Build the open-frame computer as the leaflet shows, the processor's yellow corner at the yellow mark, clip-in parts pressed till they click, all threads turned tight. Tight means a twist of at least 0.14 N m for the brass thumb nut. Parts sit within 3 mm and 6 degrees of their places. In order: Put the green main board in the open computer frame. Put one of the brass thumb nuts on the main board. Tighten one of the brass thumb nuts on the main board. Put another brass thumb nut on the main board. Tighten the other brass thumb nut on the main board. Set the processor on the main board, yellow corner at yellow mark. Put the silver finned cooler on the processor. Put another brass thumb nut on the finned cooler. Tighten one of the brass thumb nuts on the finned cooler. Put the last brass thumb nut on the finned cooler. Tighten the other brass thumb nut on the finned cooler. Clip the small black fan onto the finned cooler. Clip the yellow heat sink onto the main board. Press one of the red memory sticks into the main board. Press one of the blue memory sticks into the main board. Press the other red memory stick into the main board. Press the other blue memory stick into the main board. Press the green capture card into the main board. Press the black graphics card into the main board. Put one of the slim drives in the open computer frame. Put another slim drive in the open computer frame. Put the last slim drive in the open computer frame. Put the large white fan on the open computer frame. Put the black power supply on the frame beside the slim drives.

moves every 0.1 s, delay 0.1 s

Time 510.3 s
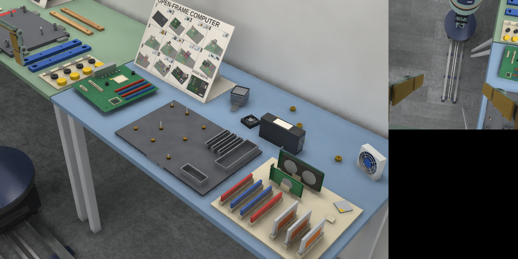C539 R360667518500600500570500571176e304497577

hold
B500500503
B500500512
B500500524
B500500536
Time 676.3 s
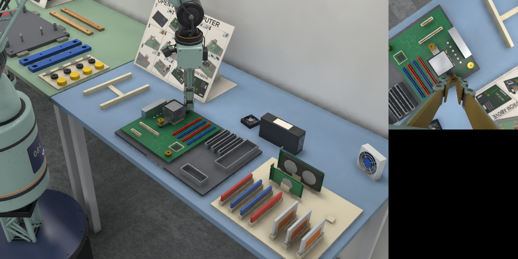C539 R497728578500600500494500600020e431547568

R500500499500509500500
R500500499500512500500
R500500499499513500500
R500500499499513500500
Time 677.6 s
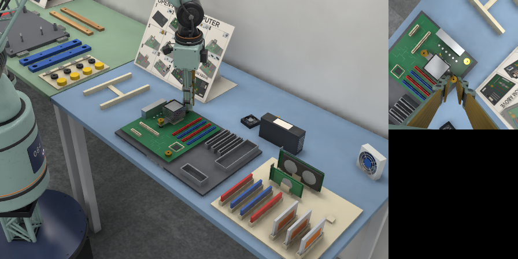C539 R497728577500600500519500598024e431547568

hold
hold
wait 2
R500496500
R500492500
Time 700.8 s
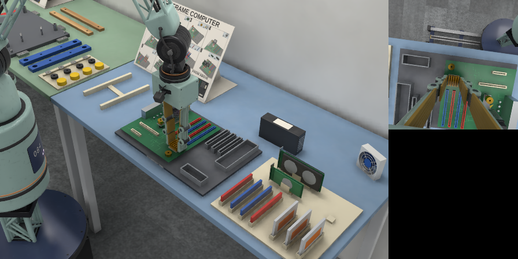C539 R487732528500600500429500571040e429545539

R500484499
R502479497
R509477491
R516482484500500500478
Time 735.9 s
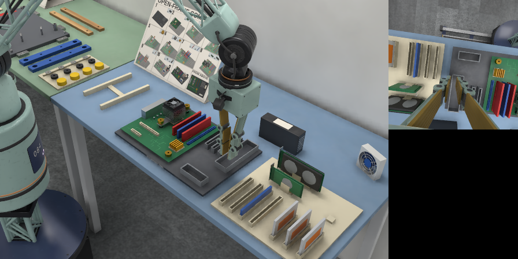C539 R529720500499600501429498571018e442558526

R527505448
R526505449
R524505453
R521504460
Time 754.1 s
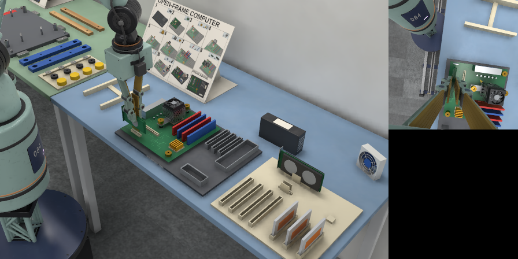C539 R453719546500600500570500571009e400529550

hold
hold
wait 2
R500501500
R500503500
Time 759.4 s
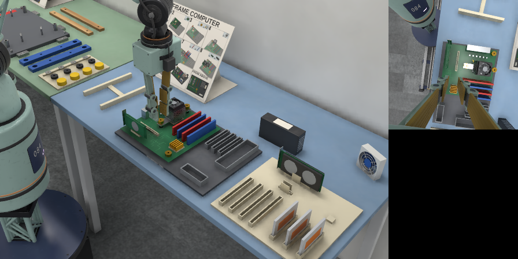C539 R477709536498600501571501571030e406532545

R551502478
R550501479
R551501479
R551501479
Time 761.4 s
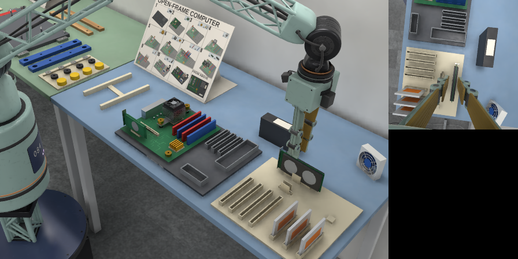C539 R577711495498600501571501570030e469591522

hold
hold
hold
hold
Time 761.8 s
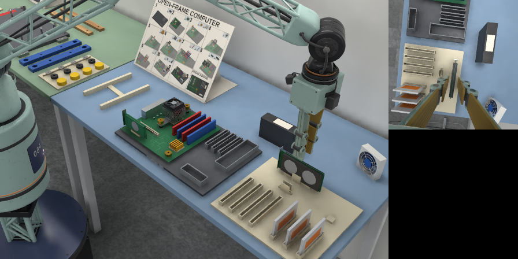C539 R579711494499600500571500570030e470593521

hold
hold
R500503500
R500507500
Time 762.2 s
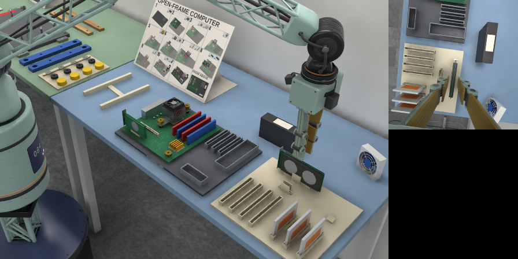C539 R579711494500600500571500570030e470592521

R501515500
R501520500
R501523500
R500520500
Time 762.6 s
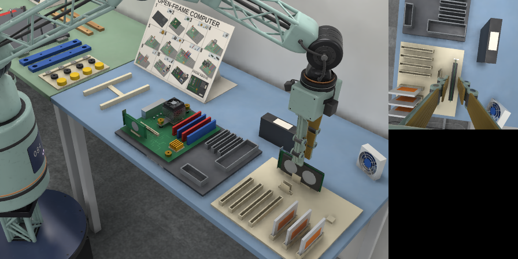C539 R579718494499600500571500570030e471594521

R500514500
R500507500
hold
hold
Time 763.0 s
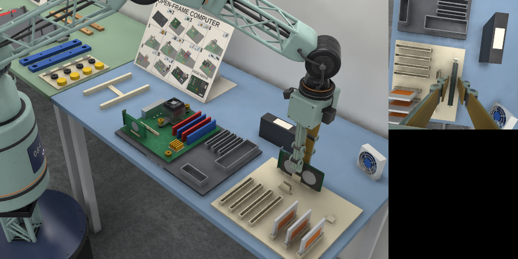C539 R580723494500600500571500570030e473597521

R500500500500500499470
hold
hold
hold
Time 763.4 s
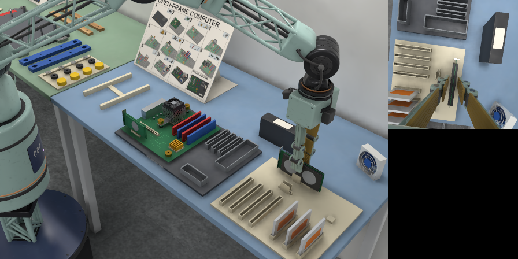C539 R579723494500600500571500570017e472596521

hold
hold
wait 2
R500496500
R500491500
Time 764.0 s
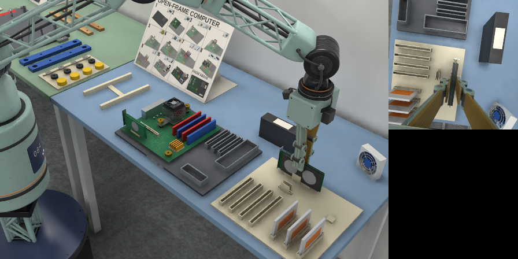C539 R579723494500600500571500570015e472596521

R500482500
R499476500
R496471502
R491472504
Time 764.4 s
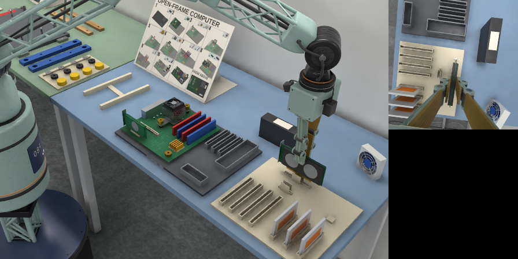C539 R579715494501600500571499570015e471593521

R481477510
R471484515
R460491521
R452495524
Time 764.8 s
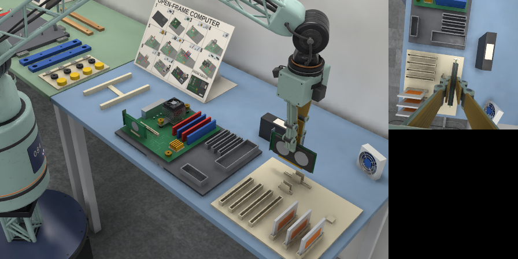C539 R570707498502600500571499570015e463582524

R448499526
R447499526
R447499526
R447499526
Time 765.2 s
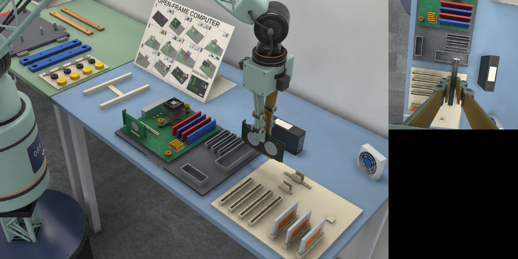C539 R549707509503600499571498570015e449564530

R448499526
R448500526501499504500
R449499526
R449500526501500503500
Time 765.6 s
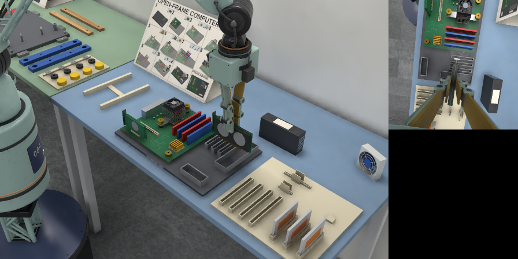C539 R527707520502600499571499571015e435551536

R448499526
R448499525
R448500525
R448500526
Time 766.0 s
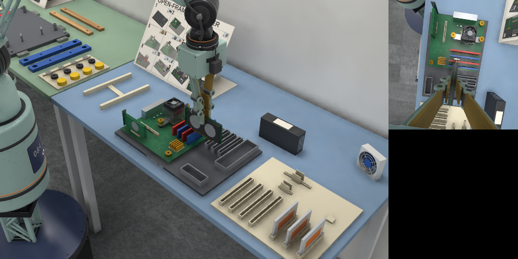C539 R505707531502600499571499571015e422541542

R448500526
R448501526
R449505526
R451509525
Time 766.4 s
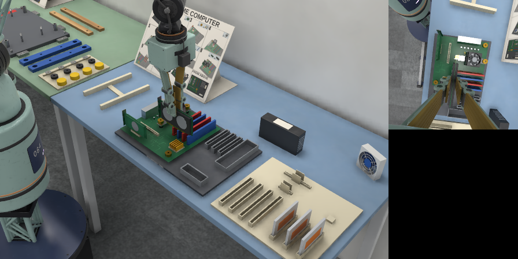C539 R483708541502600499571499571015e409533548

R456511522
R463512518
R475511512
R486507507501499502500
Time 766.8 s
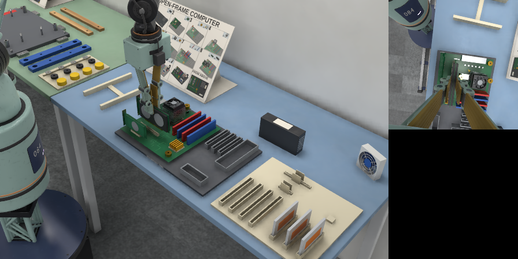C539 R466713550501600499571500571015e401529553

R494503503
hold
hold
hold
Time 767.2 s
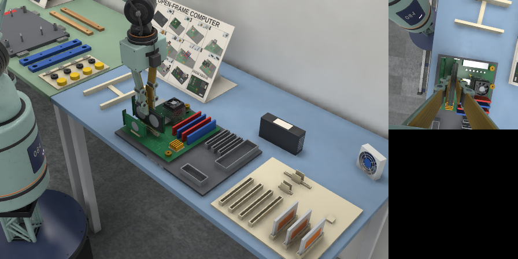C539 R463715551500600500570500571015e402529553

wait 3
R500501500
R501503500500501500500
R501505500
R500506500
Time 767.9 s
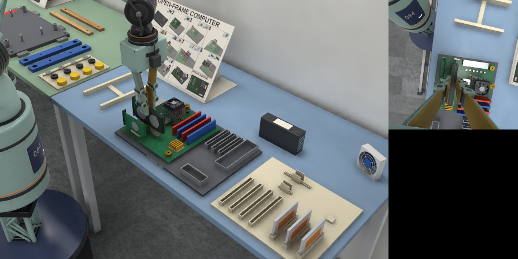C539 R464715551500600500571500571015e403530553

R500506500
R500506500
R500505500
R500505500
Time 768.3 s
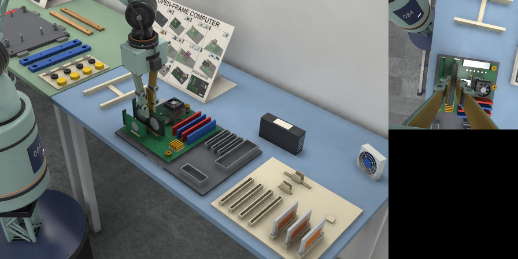C539 R464718551500600500571500571015e405531553

hold
hold
hold
R501506500
R501508500
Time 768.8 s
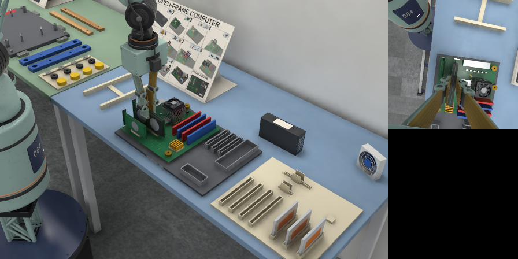C539 R464718551500600500571500571015e406531553

R501510500
R500510500
hold
hold
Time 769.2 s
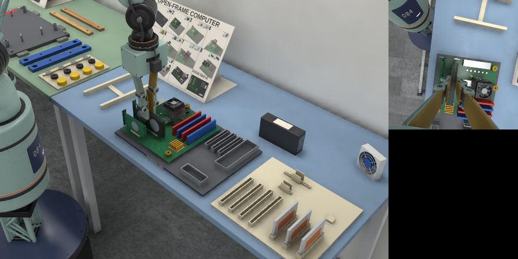C539 R464719551500600500571500571015e407532553

hold
R500505500
R500501500
R500499500
R500498500
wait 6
R500500500500500500511
hold
hold
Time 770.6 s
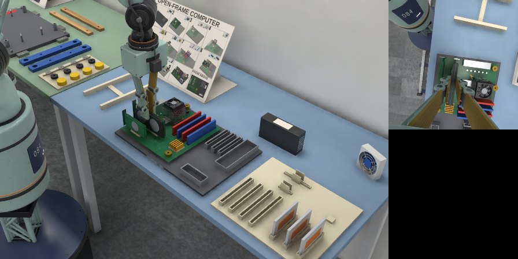C539 R464719551500600500571500571015e406531553

hold
hold
R500500500
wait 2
R500491500
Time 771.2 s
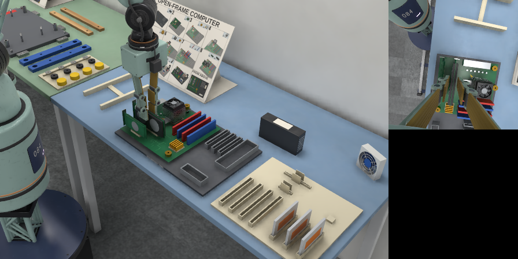C539 R464719551500600500571500571027e406531553

R500483500
R500478500
R500481500
R500487500
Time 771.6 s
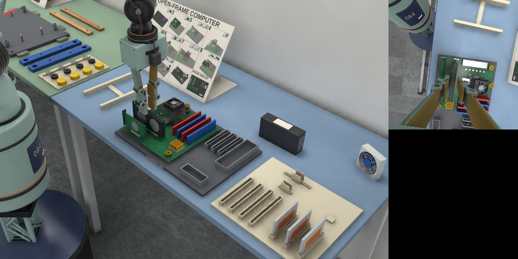C539 R464712551500600500571500571027e401529553

hold
hold
hold
B501499500
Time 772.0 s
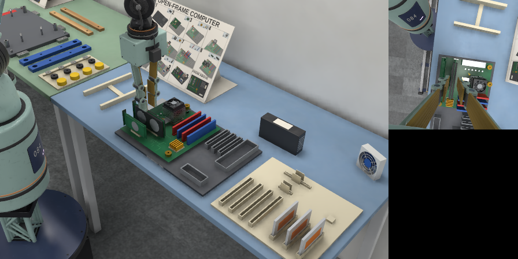C539 R464710551500600500571500571027e398528553

B505494500
B513486500
B524477501
B533469501
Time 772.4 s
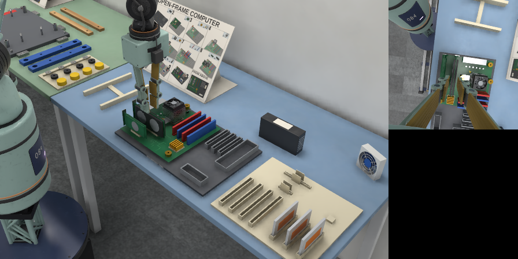C539 R467710548500600499571500571027e400528551

B539462501
B544457501
B547454501
B547454501
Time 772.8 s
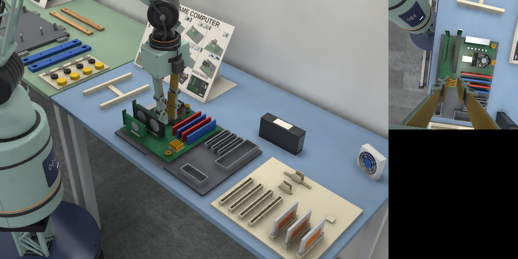C539 R484710532500600500571500571027e415528536

B544457501
B539462501
B532468501
B524476501
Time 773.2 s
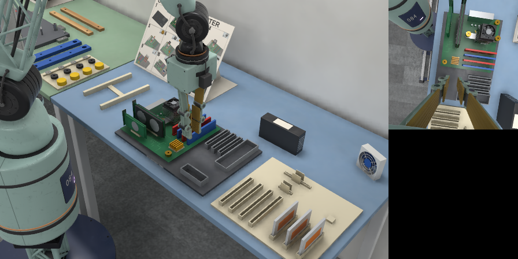C539 R501710515500600500570500571027e434528518

B515485500
hold
hold
hold
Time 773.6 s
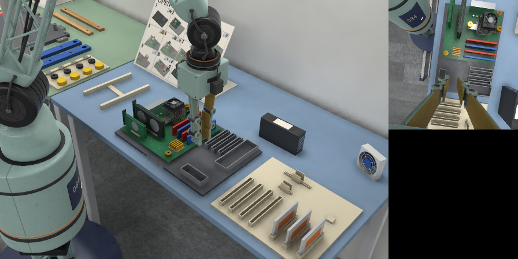C539 R506710509500600500570500571027e441528511

hold
hold
R504500496500497500493
R509501490500493500500
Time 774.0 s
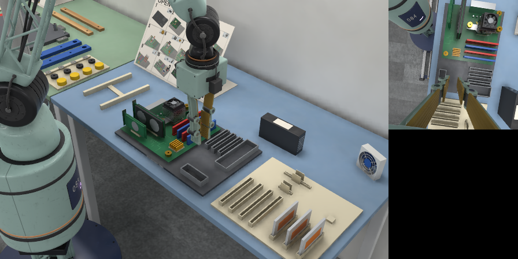C539 R506710510500600500570500571027e440528511

R517502480500486500500
R525502472500480500500
R532502465500475500500
R536502460499472500500
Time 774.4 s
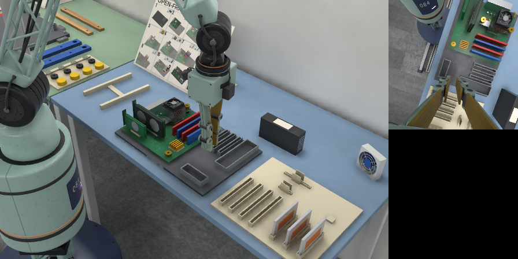C539 R515711500500600501552500585020e445530507

R538503457499470499500
R538503457499469499500
R538503457499469499500
R538503458498469498500
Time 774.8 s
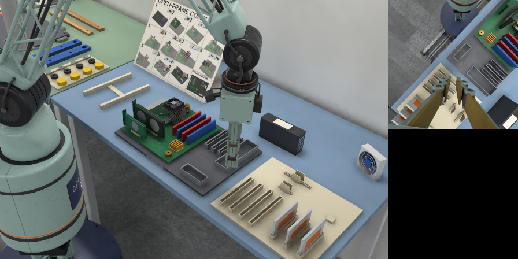C539 R530712483499600502511498599020e456536498

R538503457498470498500
R538503458498470498500
R539503457498469498500
R537503458498470498500
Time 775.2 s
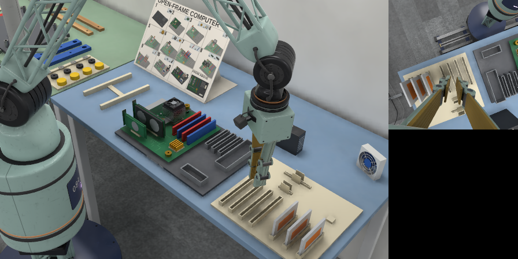C539 R546713466498600502467498594020e466543488

R534502461498473498500
R530503467498477498500
R521502477498483498500
R513501486498489498500
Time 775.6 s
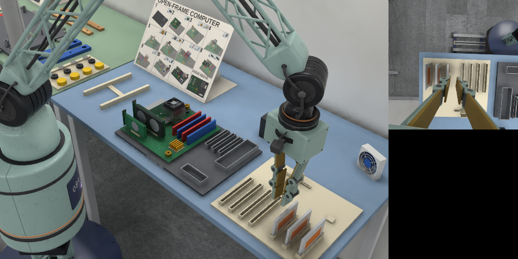C539 R559714450499600502435498576020e475551479

R506500494
hold
R500500500499500499500
R500500500
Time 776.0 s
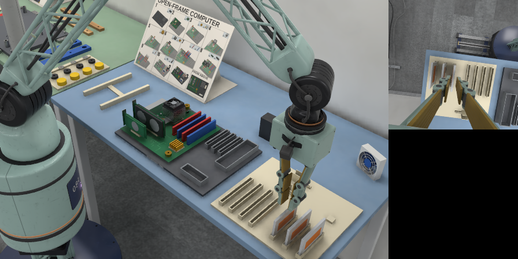C539 R561714448500600500430499571020e477553478

hold
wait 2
R500500501
R499500501
hold
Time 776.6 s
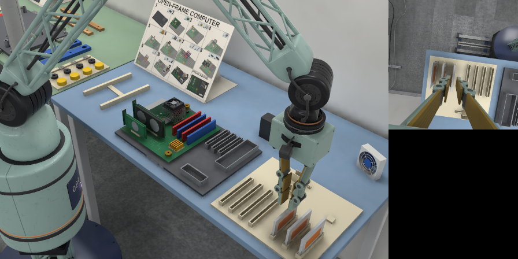C539 R561714448500600500430500571020e477553478

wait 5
R501502500
R501506500
R501512500
R501516500
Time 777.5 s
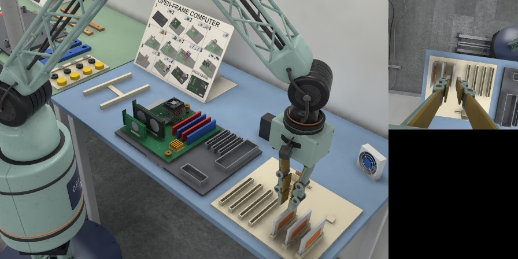C539 R561715448500600500430500571020e477553478

R501517500
R500515500
R500510500
R500505500
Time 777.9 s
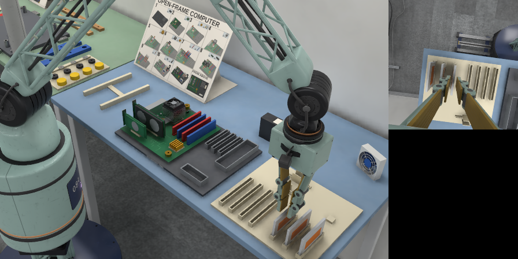C539 R562722448500600500430500571020e480557477

hold
hold
R500500500500500500481
hold
hold
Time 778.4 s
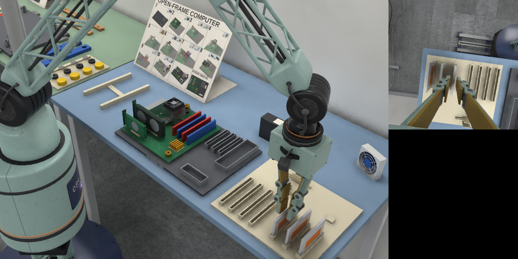C539 R562723448500600500430500571020e481557476

hold
hold
hold
hold
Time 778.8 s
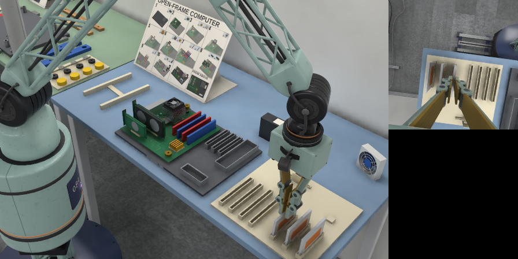C539 R562723448500600500430500571006e481557476

hold
R500496500
R500492500
R499484500
R499479501
R498475505
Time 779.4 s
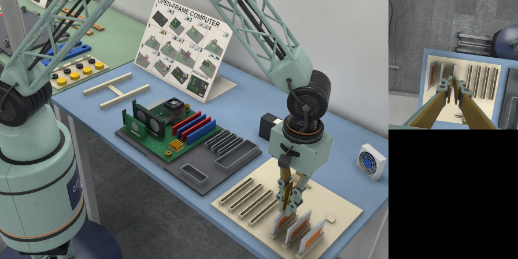C539 R562720448500600500430500571006e479555477

R496477511
R491483521
R486490532
R482497542
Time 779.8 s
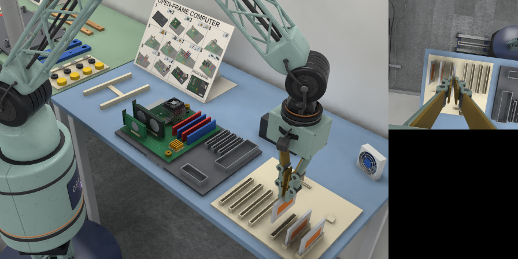C539 R560710453500600500430500571006e474550481

R479500547
R478503548
R478503548
R479502549
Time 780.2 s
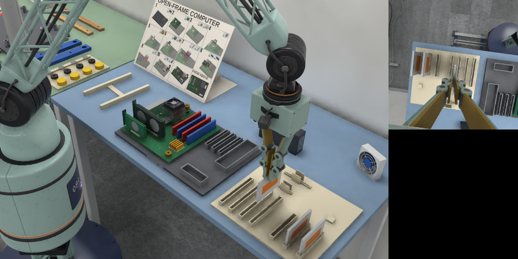C539 R551710471501600498430502571006e468544492

R479502549
R478502549
R478502549
R478502549
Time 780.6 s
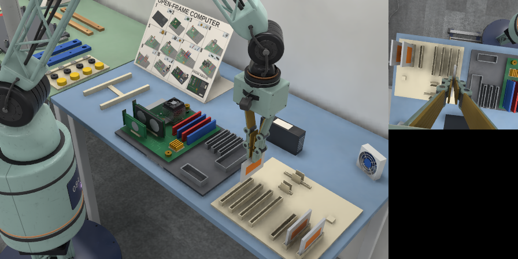C539 R541711494501600498430502571006e462538505

R479502549
R479502549
R478503549
R478503549
